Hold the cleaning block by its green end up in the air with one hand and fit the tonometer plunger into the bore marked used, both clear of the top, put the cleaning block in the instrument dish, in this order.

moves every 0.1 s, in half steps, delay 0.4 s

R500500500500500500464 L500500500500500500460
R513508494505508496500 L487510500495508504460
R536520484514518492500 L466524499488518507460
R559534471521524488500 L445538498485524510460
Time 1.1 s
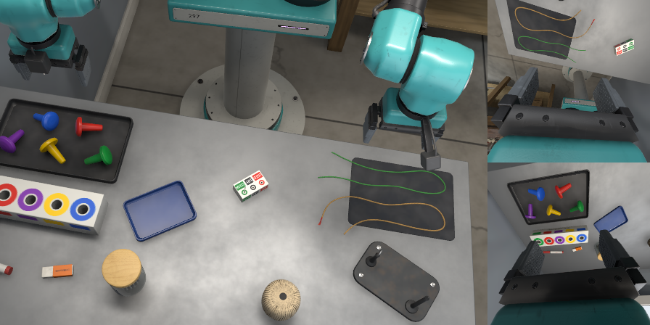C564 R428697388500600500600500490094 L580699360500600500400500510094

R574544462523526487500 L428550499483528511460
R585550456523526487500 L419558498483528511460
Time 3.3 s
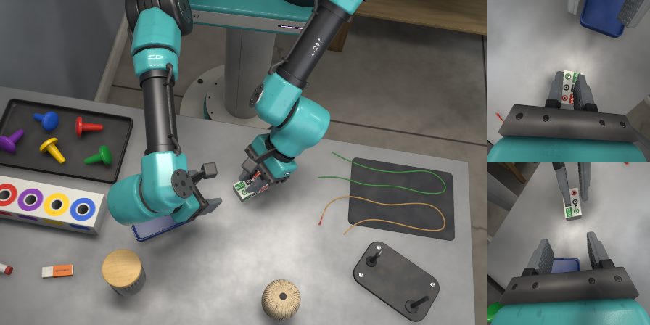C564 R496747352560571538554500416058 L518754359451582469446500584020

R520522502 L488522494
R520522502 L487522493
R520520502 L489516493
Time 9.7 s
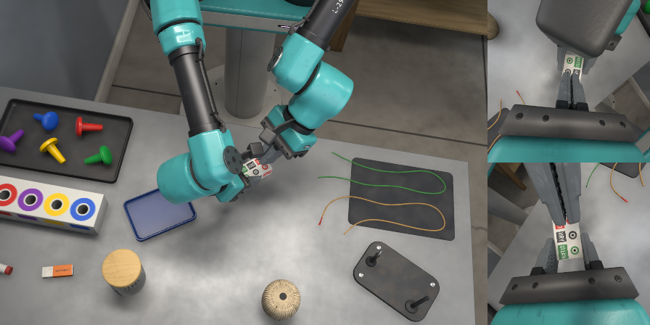C564 R517744362560570538554500416039 L525733364451582469446500584001

L500508500
hold
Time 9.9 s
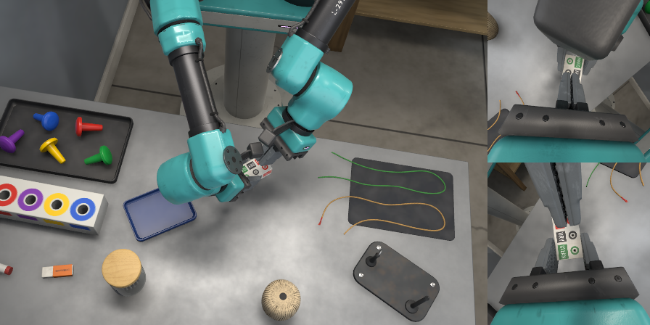C564 R517744362560570538554500416039 L524734364451582469446500584001

hold
L500500500
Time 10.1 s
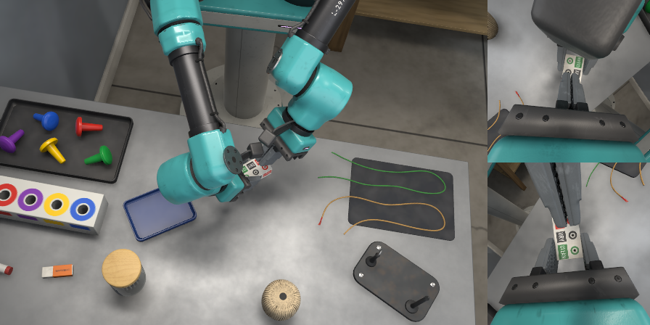C564 R517745362560571538554500416039 L524735364451582469446500584001

hold
hold
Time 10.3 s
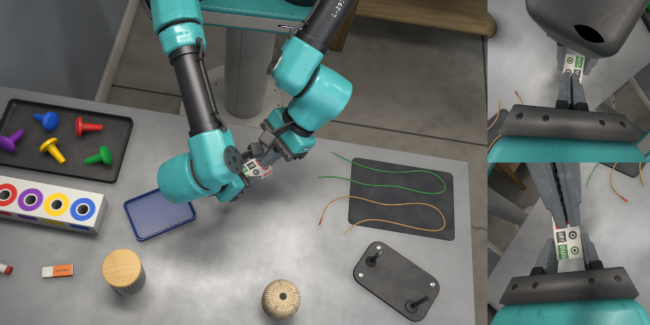C564 R517744362560570538554500416039 L525736364451582469446500584001

L500504500
L500510500
L500512500
L500512500
L500510500
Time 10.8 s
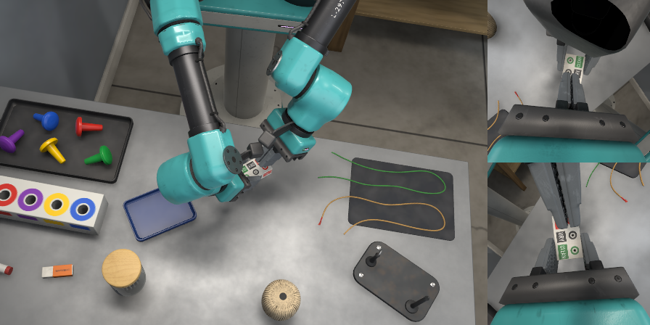C564 R517744362560570538554500416039 L524736364451582469446500584001

L500508500
L500504500
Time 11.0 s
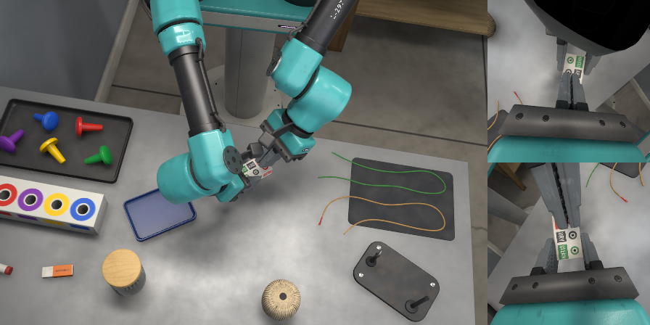C564 R517744362560570538554500416039 L524737364451582469446500584001

hold
hold
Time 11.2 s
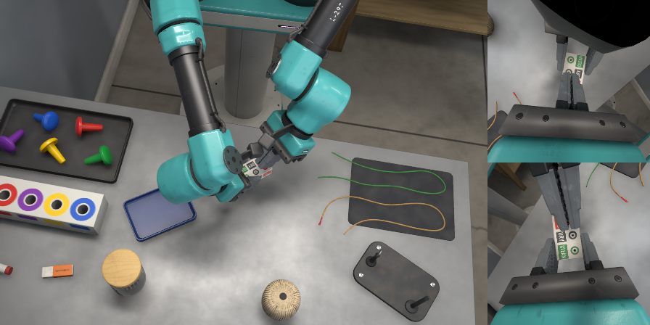C564 R517744362560570538554500416039 L524738364451582469446500584001

L500500500500500500514
hold
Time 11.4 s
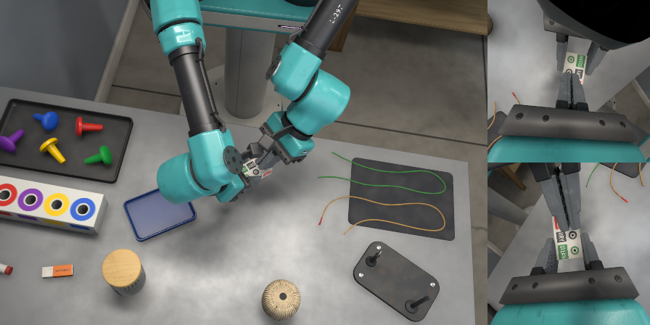C564 R517744362560570538554500416039 L524739364451582469446500584001

hold
hold
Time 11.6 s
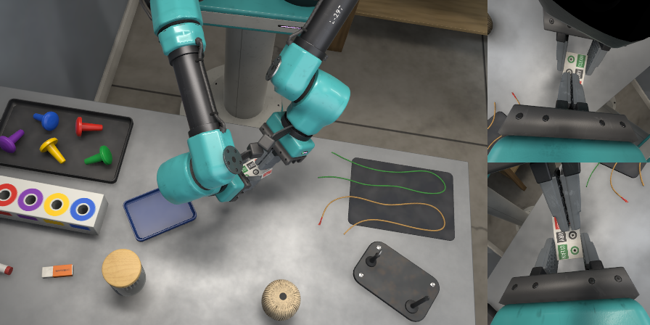C564 R517744362560570538554500416039 L525739364451582469446500584001

hold
hold
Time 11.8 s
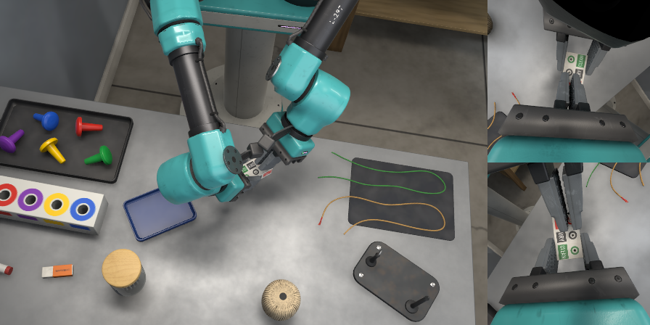C564 R517744362560570538554500416039 L525739364451582469446500584009

L507484505
R497500500 L516468510
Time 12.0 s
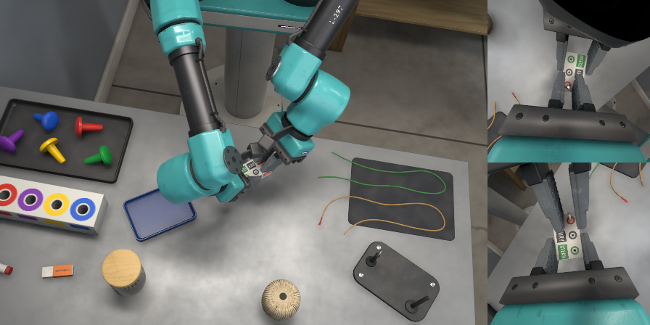C564 R517744362560570538554500416039 L525739364451582469446500584015

R481500495500502500500 L528456516
R459504487500506500500 L536454523
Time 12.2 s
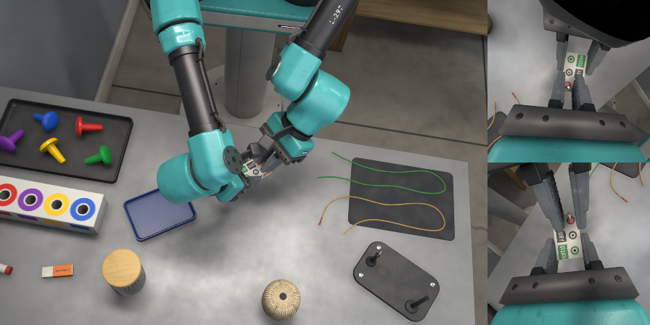C564 R517744362560570538554500416039 L525739364451582469446500584015

R433506479500508500500 L542456528
R415510476500508500500 L542466528
